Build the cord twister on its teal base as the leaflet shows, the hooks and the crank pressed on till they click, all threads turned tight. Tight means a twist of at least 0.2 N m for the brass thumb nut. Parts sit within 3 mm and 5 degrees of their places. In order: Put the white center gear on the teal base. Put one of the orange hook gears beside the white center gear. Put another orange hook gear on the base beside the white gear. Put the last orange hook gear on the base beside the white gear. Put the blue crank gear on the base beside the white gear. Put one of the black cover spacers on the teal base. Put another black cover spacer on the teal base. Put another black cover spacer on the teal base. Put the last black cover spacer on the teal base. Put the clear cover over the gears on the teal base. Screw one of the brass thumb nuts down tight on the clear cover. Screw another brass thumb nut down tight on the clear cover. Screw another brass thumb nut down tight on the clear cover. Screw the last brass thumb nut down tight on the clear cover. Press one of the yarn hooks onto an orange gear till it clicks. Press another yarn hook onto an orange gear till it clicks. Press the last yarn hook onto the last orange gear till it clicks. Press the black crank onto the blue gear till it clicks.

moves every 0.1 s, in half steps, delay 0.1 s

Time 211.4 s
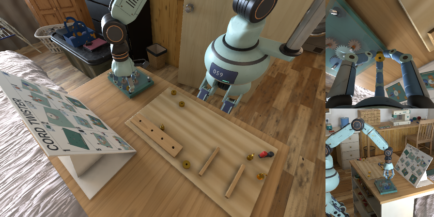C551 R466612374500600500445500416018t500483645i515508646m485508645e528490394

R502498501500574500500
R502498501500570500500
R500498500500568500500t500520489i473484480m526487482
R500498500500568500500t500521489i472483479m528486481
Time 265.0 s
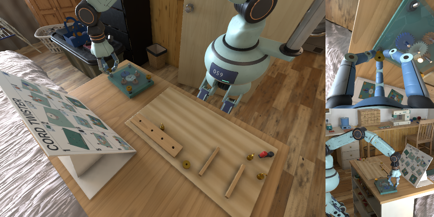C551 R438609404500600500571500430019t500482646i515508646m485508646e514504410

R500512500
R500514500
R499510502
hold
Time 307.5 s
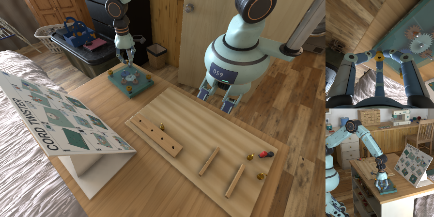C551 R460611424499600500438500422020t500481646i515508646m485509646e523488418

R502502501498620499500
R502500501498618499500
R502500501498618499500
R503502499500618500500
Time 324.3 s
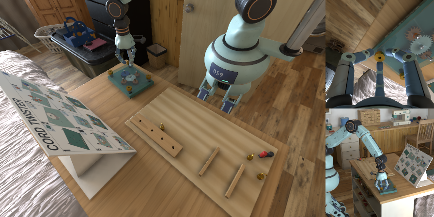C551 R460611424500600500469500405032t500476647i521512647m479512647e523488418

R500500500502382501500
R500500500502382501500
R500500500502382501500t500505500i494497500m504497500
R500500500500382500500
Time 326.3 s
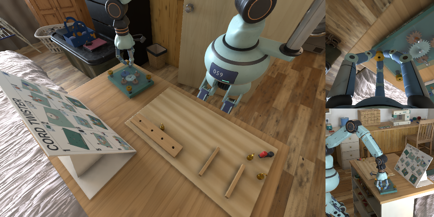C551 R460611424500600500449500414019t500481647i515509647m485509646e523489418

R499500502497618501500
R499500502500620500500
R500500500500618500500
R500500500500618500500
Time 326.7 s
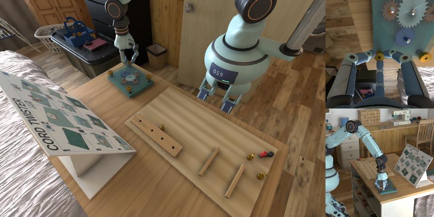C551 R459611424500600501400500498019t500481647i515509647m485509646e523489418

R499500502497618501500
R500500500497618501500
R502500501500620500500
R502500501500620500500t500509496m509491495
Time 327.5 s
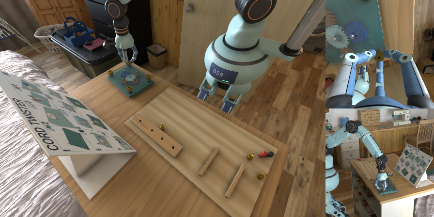C551 R460611424500600500508500600019t500481647i515509647m485509646e523489418

R501500498499620502500
R501500498500620500500t500507497i492495496m506494496
R501500498498620499500t500502499i497498499m502498499
R501500498500606500500t500499500i501501500m499501500
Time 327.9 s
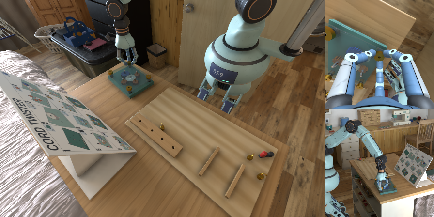C551 R460611424500600500589500546020t500481647i515509647m485509646e523489418

R500500500500564500500t500497500i502502500m497501500
Rt500495500i505503500m495502500
Rt500495500i505503500m494502500
R500500500500500500500t500498500i504501500m496502500
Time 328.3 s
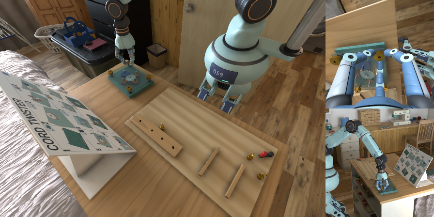C551 R460611424500600500600500508028t500477647i518512647m482511647e523489418

hold
R500500500500488500500
R500500500500446500500
R500500500500404500500
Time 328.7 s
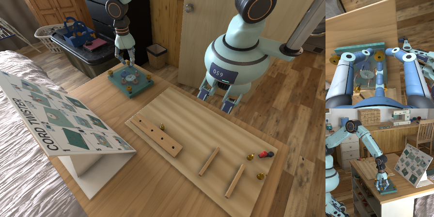C551 R460611424500600500599500517033t500476647i521512647m479512647e523489418

R500500500502384501500i500500499
R500500500502382501500
R500500500500382500500
R500500500500380500500
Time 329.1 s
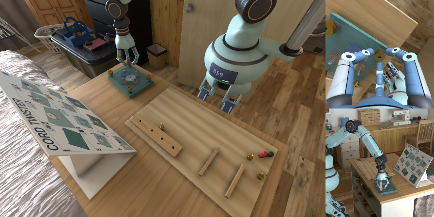C551 R460611424500600500551500586033t500476647i521512646m479512647e523489418

R500500500500382500500
R500500500500382500500
R500500500502382501500
R499500502502382501500
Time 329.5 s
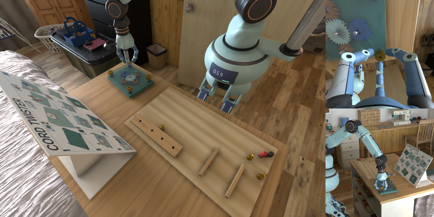C551 R460611424500600500466500594033t500476647i521512646m479512647e523488418

R500500500501382498500
R500500500501382498500
R498500499500380500500
R498500499500382500500
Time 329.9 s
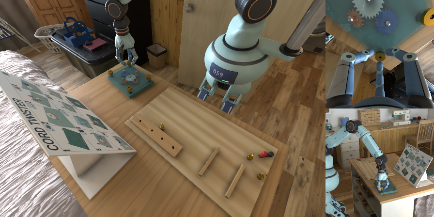C551 R460611424500600500405500531033t500476647i521512646m479512647e523489418

R500500500502384501500
R500500500502382501500
R500500500500380500500
R500500500501382498500
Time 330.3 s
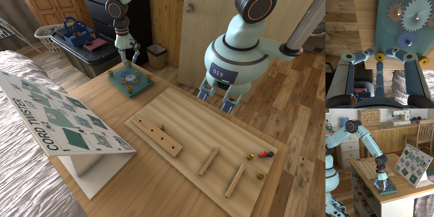C551 R460611424500600500416500445033t500476647i521512646m479512647e523489418

R500500500502382501500
R500500500500382500500
R500500500500384500500
R500500500502382501500
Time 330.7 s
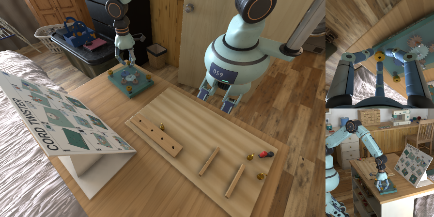C551 R460611424500600500490500400033t500476647i521512646m479512647e523489418

R500500500502380501500
R500500500502382501500t500506500i496498500m504497500
R500500500502382501500
R500500500501392498500t500506500m504497500
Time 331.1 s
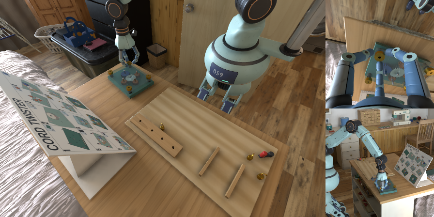C551 R460611424499600500563500423031t500477647i521512646m479512647e523489418

R500500500501436498500t500506500i496498500m505498500
Rt500501499i496498500m505498500
Rt500500499i496498500m501500500
Rt500509497i493496497m508495496
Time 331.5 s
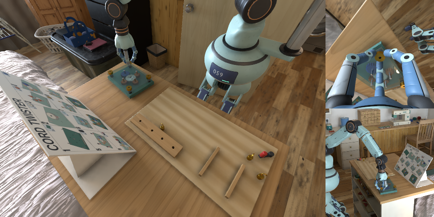C551 R460611424500600500593500464022t500481647i516509647m483509648e523489418

R500500500500504500500t500519491i482490489m519489488
R498500499500520500500t500526487i474485482m528484481
R501500498500542500500t500526485i472484479m530483478
R501500498499562502500t500523487i474486482m527483481
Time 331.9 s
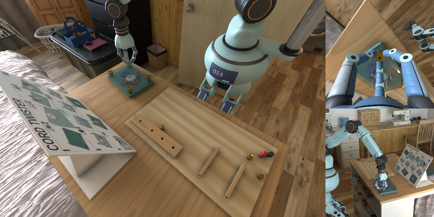C551 R460611424500600500591500458018t500484647i515508646m485510646e523489418

R501500498499578502500t500524486i471487480m527481479
R501498498498596499500t500525485i469487479m528480478
R501498498498606499500m528479478
R501498498500610500500i469488479
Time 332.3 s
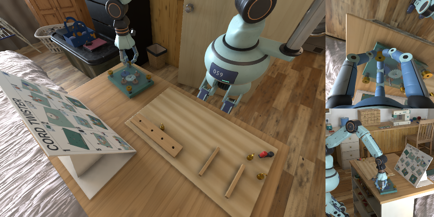C551 R460611424500600500553500415018t500484647i516506646m486510646e523489418

R501498498500610500500
R499498497498604499500
R499498497498598499500
R498498499499592502500
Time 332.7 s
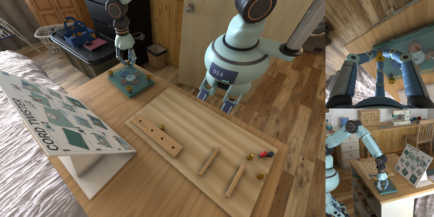C551 R460612424500600500467500406018t500484647i515507646m485510646e523489418

R498498499499592502500
R498498499500582500500m528479477
R498498499500574500500
R498498499499570502500
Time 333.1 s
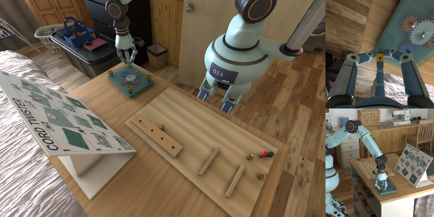C551 R460612424500600501421500439018t500484646i515507646m485510646e523489418

R498498499497570501500
R497498501498570499500
R497498501500570500500i470488478m528479477
R497498501500568500500
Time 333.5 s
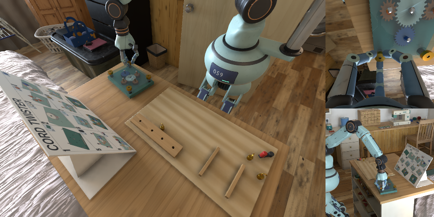C551 R460612424501600500400501494018t500484647i515508646m485509646e523489418

R497498501499568502500
R499498502499568502500
R499498502500568500500
R499498502500570500500
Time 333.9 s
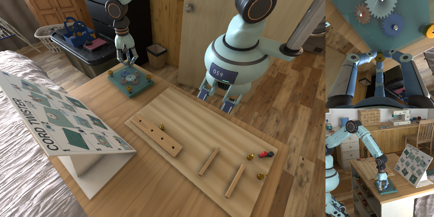C551 R460612424500600500410500544018t500484647i514508645m484508646e523489418

R499498502500570500500
R499498502499568502500
R501498503499568502500
R501498503500570500500
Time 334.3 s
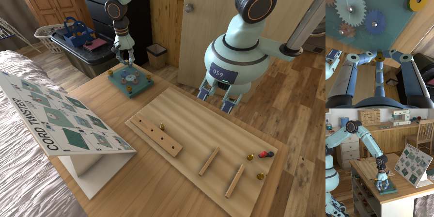C551 R460612424500600500444500583017t500484647i514508645m484509646e523489418

R501498503500570500500
R501498503500568500500i470489479
R501498503500570500500
R502498501500570500500i468492479m527476477
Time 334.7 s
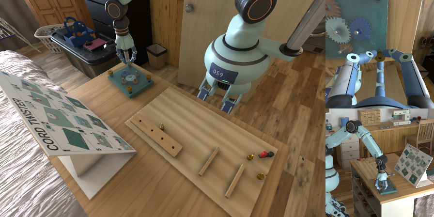C551 R460612424500600500494500600017t500484646i516505645m486511646e523489418

R502498501500564500500
R501498503500548500500i466495479m525473476
R501498503500532500500
R501498503500526500500i466497480m523471477
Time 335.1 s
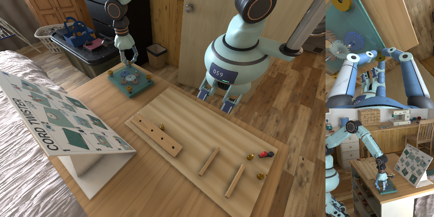C551 R460612424500600500531500595018t500484646i517504645m488513646e523489418

R500500500500490500500
Ri465498479m523470476
hold
hold
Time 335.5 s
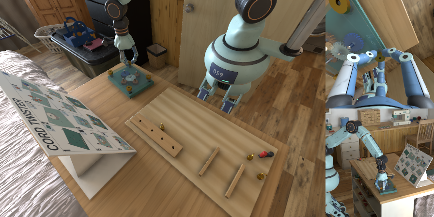C551 R459612424500600500532500595017t500485646i516505645m486512646e523489418

Rt501524486i466498480m524470476
Rt500513494i481498491m515483490
R502498501t500501500i499500500m501500500
Rt500498500i502501500m498501500
Rt500496500i503502500m496501500
R500492500t500494499i503505499m494501499
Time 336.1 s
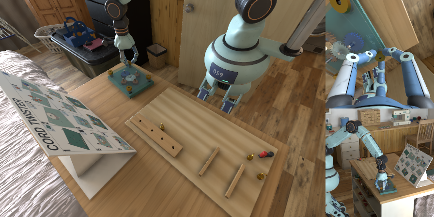C551 R460611424500600500532500595023t500481647i519506646m484514647e523489418

R500482500t500494499i503507500m494500500
R503470493500498500500t500496500i502505501m497499500
R509462480500494500500i500502501
R521462457500490500500t500502499i498500499m502497499
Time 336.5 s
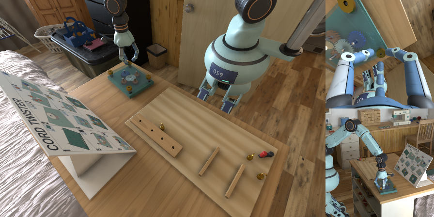C551 R460605422500600500530500595033t500476646i522512646m479513646e526485417

R533472430500488500500t500511496i487493494m512492494
R539482412500486500500t500503499i496498499m504497499
R545492402500482500500t500510496i487493494m512492494
R546496398500482500500t500499501i500500501m500500501
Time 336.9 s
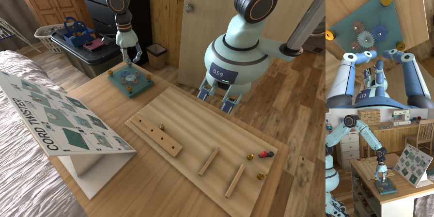C551 R468601407500600500521500598017t500482644i514508644m486508644e531480411

R547498396499482497500t500508497i490494495m510494495
R547500396499482497500t500494504i508505505m492505505
R547500396498482499500
R546500398498482499500
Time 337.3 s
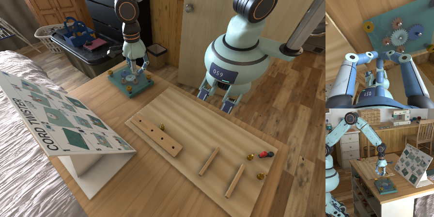C551 R480601382500600500505500600018t500482646i514508645m486508645e539477398

R547500396498482499500
R546500398498482499500t500499500
R546500398500482500500
R548500394500482500500
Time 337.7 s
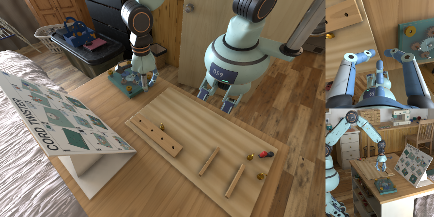C551 R489601362500600500493500600025t500479647i518510647m482510647e543476391

R547500396498482499500
R545504402498482499500
R542512407498484499500
R537520422498486499500
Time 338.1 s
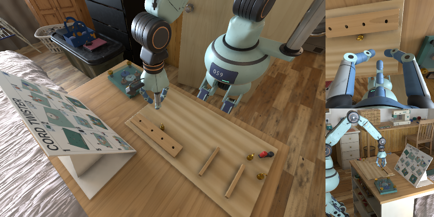C551 R500602337500600501478499598025t500479647i518510647m482510647e548480379

R528530440498488499500
R517534464498492499500
R506532483
R501520494
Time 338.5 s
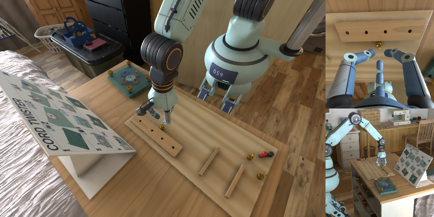C551 R505609328500600500472500596025t500479647i518510647m482510647e548485373

R500510500
hold
hold
hold
R501512498
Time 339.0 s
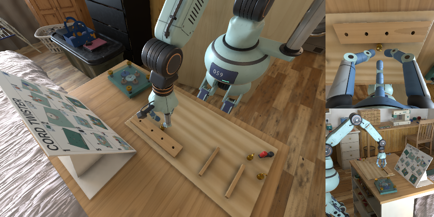C551 R505610328501600500472500596025t500479647i518510647m482510647e548485372

R502524496
R502534496
R501540498
R500532500
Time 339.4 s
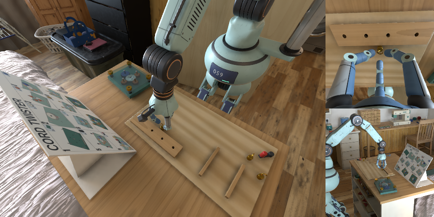C551 R505616328501600500472500596025t500479647i518510647m482510647e546489370

R500522500
R500510500
hold
hold
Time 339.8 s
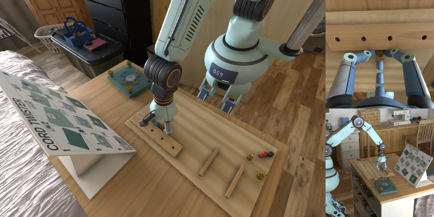C551 R505620328501600500472500596025t500479647i518511647m482510647e545491369

hold
R500498500t500505500i496497500m504497500
hold
R500500500t500502499i498498499m503498499
Rt500505498i494496497m506497497
hold
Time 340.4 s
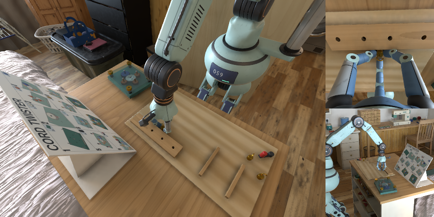C551 R505619328501600500472500596018t500483647i515509647m486508647e545491369

Ri495497498
hold
R503500504
R506500507i497495498
